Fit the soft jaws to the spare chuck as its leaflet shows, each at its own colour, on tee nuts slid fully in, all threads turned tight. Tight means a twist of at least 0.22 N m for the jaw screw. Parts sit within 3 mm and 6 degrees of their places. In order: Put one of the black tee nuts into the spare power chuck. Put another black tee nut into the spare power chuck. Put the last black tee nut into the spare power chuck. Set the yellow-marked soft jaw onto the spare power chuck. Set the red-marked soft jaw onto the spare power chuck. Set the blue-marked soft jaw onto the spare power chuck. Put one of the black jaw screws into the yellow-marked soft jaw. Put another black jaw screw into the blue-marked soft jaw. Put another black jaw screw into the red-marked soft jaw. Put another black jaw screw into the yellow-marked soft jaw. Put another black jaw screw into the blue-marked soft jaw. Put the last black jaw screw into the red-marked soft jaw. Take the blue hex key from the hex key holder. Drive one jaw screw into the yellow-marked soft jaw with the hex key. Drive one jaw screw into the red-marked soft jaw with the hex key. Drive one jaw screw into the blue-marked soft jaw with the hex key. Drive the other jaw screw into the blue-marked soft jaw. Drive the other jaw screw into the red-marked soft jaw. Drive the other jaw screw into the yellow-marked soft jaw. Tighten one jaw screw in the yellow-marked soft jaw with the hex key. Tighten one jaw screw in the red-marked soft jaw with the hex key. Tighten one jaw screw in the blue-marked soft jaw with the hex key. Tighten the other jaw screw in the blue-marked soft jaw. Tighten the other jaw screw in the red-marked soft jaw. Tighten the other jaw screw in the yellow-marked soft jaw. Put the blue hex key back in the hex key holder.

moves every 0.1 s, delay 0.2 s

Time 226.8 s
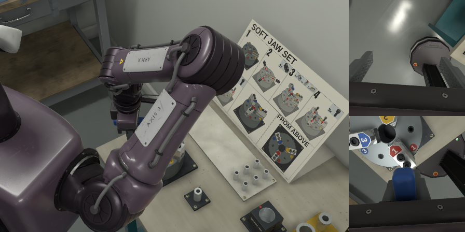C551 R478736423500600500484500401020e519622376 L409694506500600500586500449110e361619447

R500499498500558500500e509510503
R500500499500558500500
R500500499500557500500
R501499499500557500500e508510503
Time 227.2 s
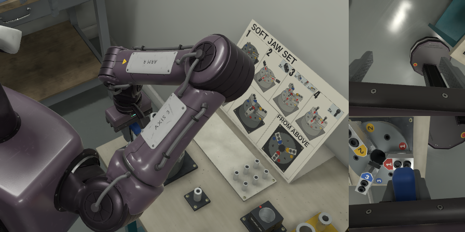C551 R477736423500600500414500450020e523627377 L409694506500600500586500449110e361619446

R501499499501558500500
R500500498501557500500e506509503
R500500499500557500500
R500500499500557500500
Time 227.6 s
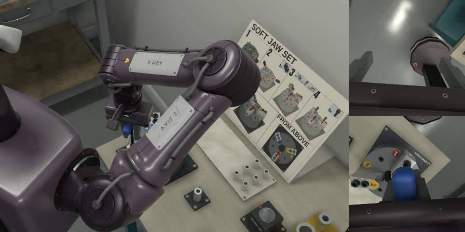C551 R477736423500600500406500535020e527631378 L409694506500600500586500449110e361619447

R500499499500558500500e505510503
R500499499500558500500
R500500499501557500500e505509502
R500500499501557500500
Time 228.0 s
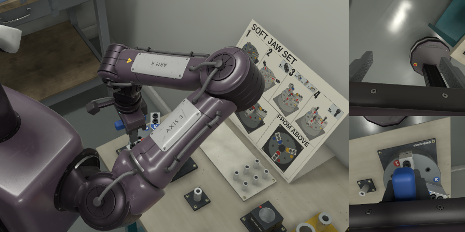C551 R477736423500600500468500595020e530636379 L409694506500600500586500449110e361619447

R501500498500557500500e505509502
R501500499500558500500
R500499499500558500500
R500499499500553500500e503507502
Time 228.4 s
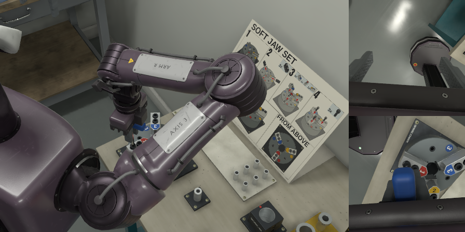C551 R477736423500600500553500585020e532640380 L409694506500600500586500449110e361619446

R500496499500531500500
R500494498501504500500e497489496
R500495498501475500500e493482494
R500497498500453500500e493485496
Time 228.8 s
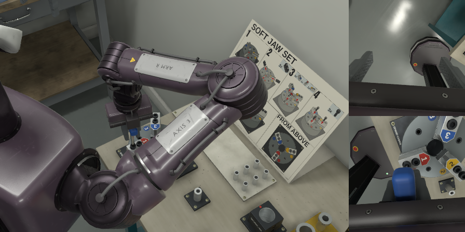C551 R477735423500600500596500530020e533643381 L409694506500600500586500449110e361619446

R500499498500445500500
R501500499500444500500
R500500499500443500500
R500499498500443500500
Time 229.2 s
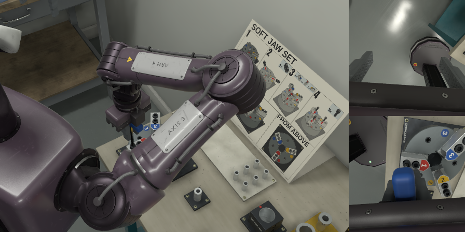C551 R477734423500600500563500578020e531636379 L409694506500600500586500449110e361619446

R500499498500443500500
R500499498500444500500e493491499
R500499498501443500500
R500499498501443500500
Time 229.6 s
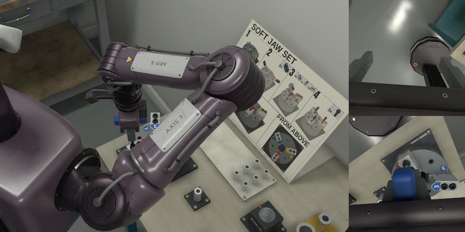C551 R477734423500600500480500598020e529634378 L409694506500600500586500449110e361619447

R501499499500443500500e492489498
R501499499500443500500
R500499499501443500500
R500499498501443500500e491490498
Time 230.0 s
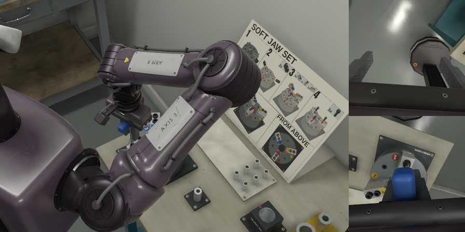C551 R477734423500600500412500547020e526629377 L409694506500600500586500449110e361619446

R501499498500443500500
R501499498500443500500
R500499499500443500500e489490498
R501499499500443500500
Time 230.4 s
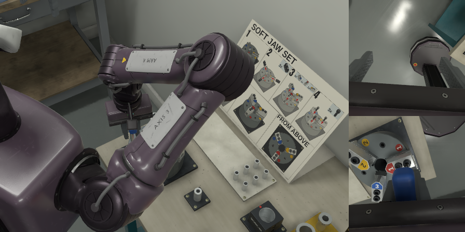C551 R477734423500600500407500462020e522625376 L409694506500600500586500449110e361619447

R501499498500443500500
R500499498500443500500e488490499
R500499499501443500500
R500500499500443500500
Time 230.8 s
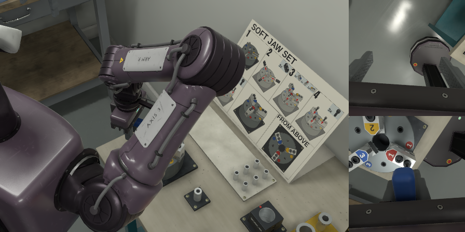C551 R478734423500600500470500405020e518620374 L409694506500600500586500449110e361619446

R500500499500443500500
R500499499500447500500e485491499
R500502498500467500500
R500505498
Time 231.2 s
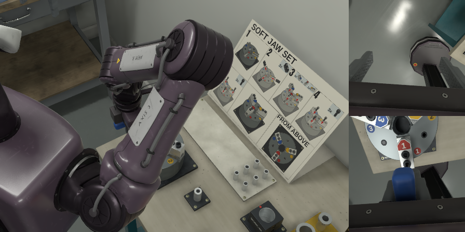C551 R477734423500600500555500416020e513616374 L409694506500600500586500449110e361619447

hold
R501500499501500500500
hold
R500499498500500500500
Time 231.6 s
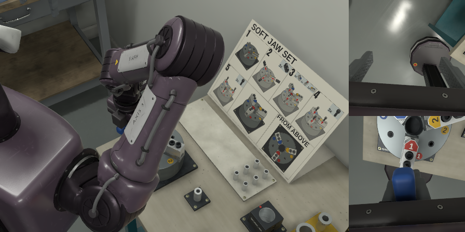C551 R477736423500600500576500435020e510615374 L409694506500600500586500449110e361619447

hold
R500500499500504500500
R500500499500524500500
R501499499500546500500
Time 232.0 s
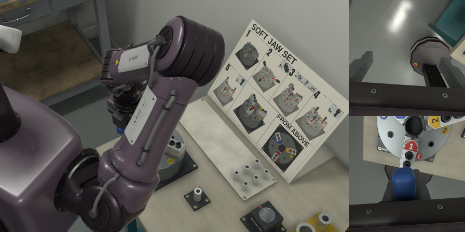C551 R477736423500600500577500436020e510615374 L409694506500600500586500449110e361619447

R501499499501556500500
R500499498501557500500e512510503
R500499498501557501500
R500499498500557501500e511510503
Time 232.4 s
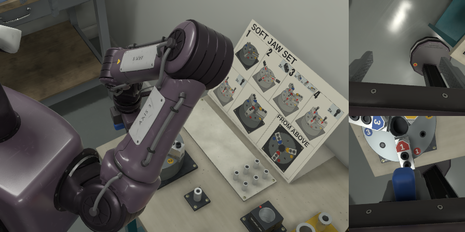C551 R477736423500600500528500404020e514618375 L409694506500600500586500449110e361619447

R500499498500558500500
R500499498500557500500
R500499498500557500500e510511503
R500500499500557500500
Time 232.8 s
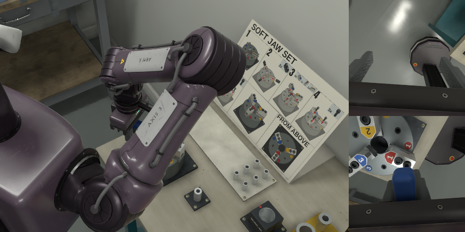C551 R477736423500600500443500418020e519623376 L409694506500600500586500449110e361619447

R500500499500558500500
R501499499500558500500e507510503
R501499499501557500500
R500500499501557500500
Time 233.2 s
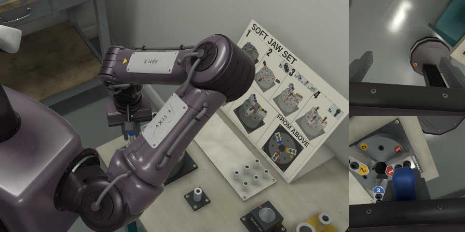C551 R477736423500600500400500491020e524628377 L409694506500600500586500449110e361619446

R500500499500557500500e506510504
R500499499500558500500
R500499499500558500500
R500500499500557500500e505509503
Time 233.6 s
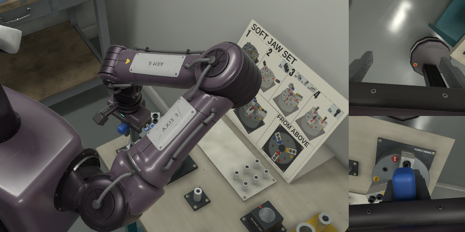C551 R477736423500600500430500572020e528632378 L409694506500600500586500449110e361619446

R500500499500557500500
R500499498500557500500
R500499498500557500500e505509503
R500500499500557500500
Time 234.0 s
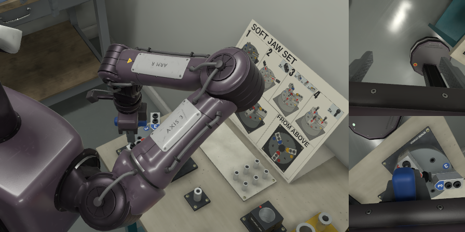C551 R477736423500600500511500599020e530637379 L409694506500600500586500449110e361619446

R500500499500558500500e504509502
R501499499500553500500
R501496499501531500500
R500494499501505500500
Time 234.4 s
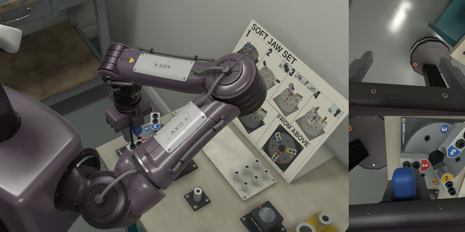C551 R477736423500600500584500554020e532641380 L409694506500600500586500449110e361619447

R500495499500476500500
R500497498500453500500e496491499
R500499498500445500500
R500500498500443500500e494490499
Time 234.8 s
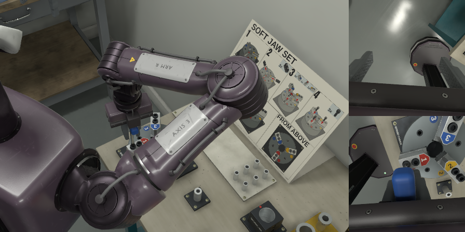C551 R477735423500600500589500545020e533641380 L409694506500600500586500449110e361619446

R500499498500443500500
R500499498501444500500
R500499498501443500500e494490497
R500499498500443500500
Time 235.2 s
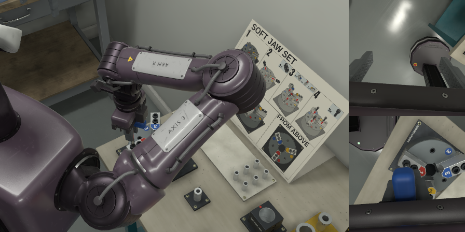C551 R477734423500600500524500597020e531636379 L409694506500600500586500449110e361619447

R500499498500443500500
R500499499500443500500e492490499
R501500499500443500500
R501499499501443500500
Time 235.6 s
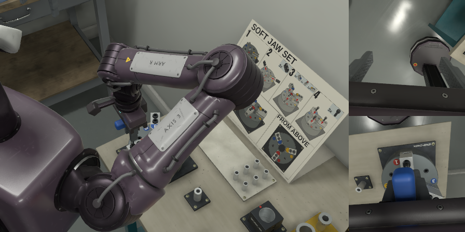C551 R477734423500600500441500580020e528633378 L409694506500600500586500449110e361619446

R500499498501443500500e492490498
R500499498500443500500
R501499498500443500500e490490498
R501499499500443500500
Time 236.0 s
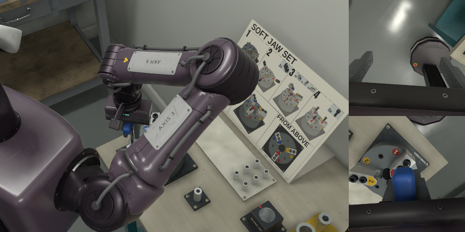C551 R477735423500600500400500505020e525628377 L409694506500600500586500449110e361619447

R500499499500443500500
R500499499500443500500e489490498
R501499498500443500500
R501499498500443500500
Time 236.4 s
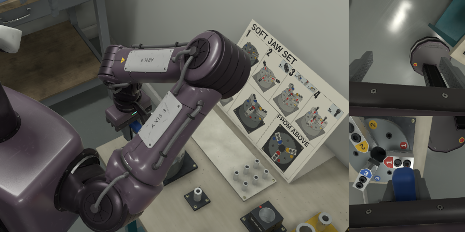C551 R477734423500600500432500426020e521623376 L409694506500600500586500449110e361619447

R500499498500443500500e488490499
R500499499500443500500
R500499499500443500500
R500500499500447500500e487492499
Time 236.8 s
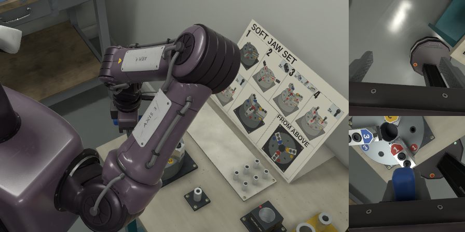C551 R477734423500600500514500401020e515619374 L409694506500600500586500449110e361619446

R500503499500467500500
R501505498500489500500
hold
hold
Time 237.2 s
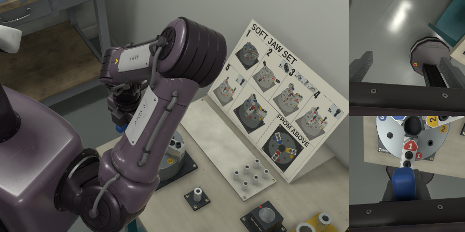C551 R477735423500600500576500435020e510615374 L409694506500600500586500449110e361619446

hold
hold
R500499499500524500500
R500500499500549500500
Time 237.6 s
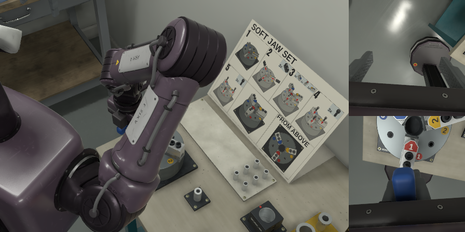C551 R477736423500600500576500435020e511616375 L409694506500600500586500449110e361619446

R500500499501556500500e513510504
R501500498501557500500
R501500498501557501500e512510502
R500500499500557500500
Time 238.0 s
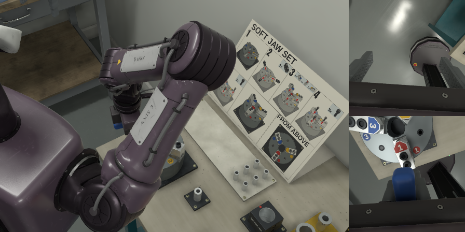C551 R477736423500600500517500402020e515619376 L409694506500600500586500449110e361619446

R500500499500558500500
R500500498501558500500
R500500498501557500500e509510502
R500499499500557500500
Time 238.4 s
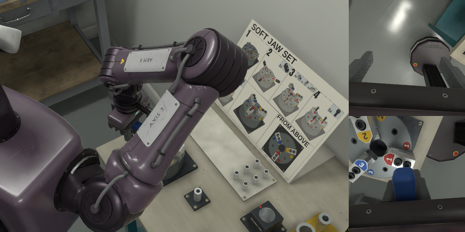C551 R477736423500600500434500425020e520623377 L409694506500600500586500449110e361619447

R500499499500558500500
R500500499500557500500e508510504
R500500498501557500500
R500499498501558500500
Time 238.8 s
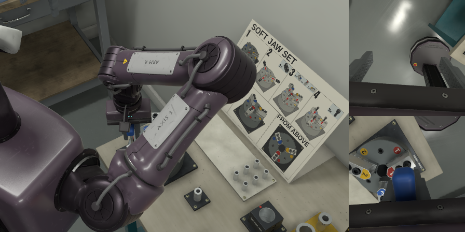C551 R477736423500600500400500503020e524628378 L409694506500600500586500449110e361619446

R500499499500557500500e507510503
R500500499500557501500
R500500499500558500500e506510503
R500499499500557500500
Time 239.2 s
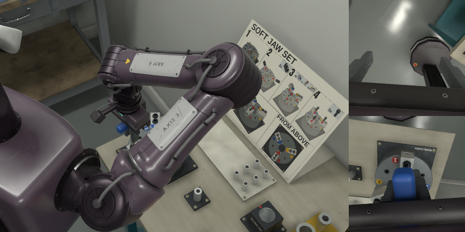C551 R477736423500600500439500579020e528633379 L409694506500600500586500449110e361619446

R500499499500557500500e505509503
R500500499500557500500
R500500499500557500500e505509503
R500500498500558500500
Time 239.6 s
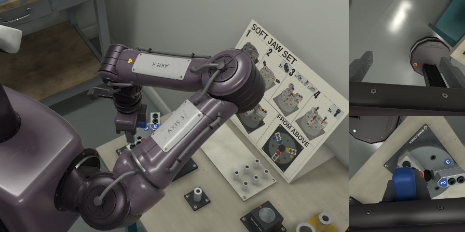C551 R477736423500600500522500597020e530637380 L409694506500600500586500449110e361619446

R501499499500558500500
R501499499500553500500e504508501
R500496498501531500500
R500494498501505500500
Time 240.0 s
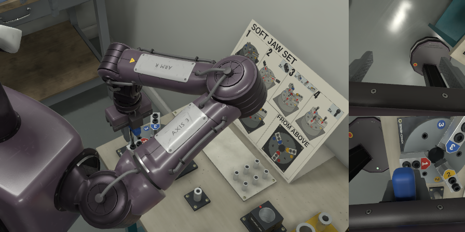C551 R477736423500600500589500545020e533642381 L409694506500600500586500449110e361619447

R500495499500476500500
R500498499500453500500e496492499
R500499498500444500500
R500499498500443500500e495491499
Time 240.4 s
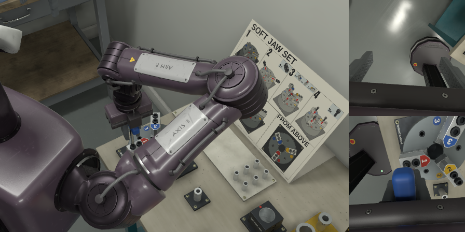C551 R477735423500600500585500553020e533641380 L409694506500600500586500449110e361619446

R500499498500444500500
R500500498500444500500e494490499
R500500498501443500500
R500499498501443500500
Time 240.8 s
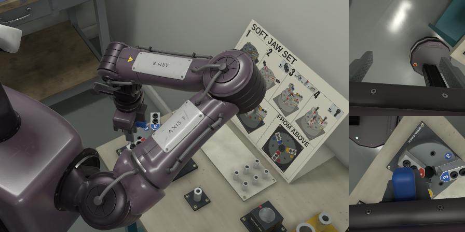C551 R477735423500600500514500599020e531637379 L409694506500600500586500449110e361619447

R500499498500443500500e493490498
R500499499500443500500
R501499499500443500500
R501499498501443500500e492490498
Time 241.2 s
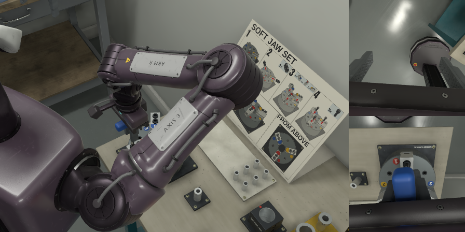C551 R477735423500600500432500574020e528633378 L409694506500600500586500449110e361619447

R500499498501443500500
R500499498500443500500
R501499499500443500500e491491498
R501499500500443500500
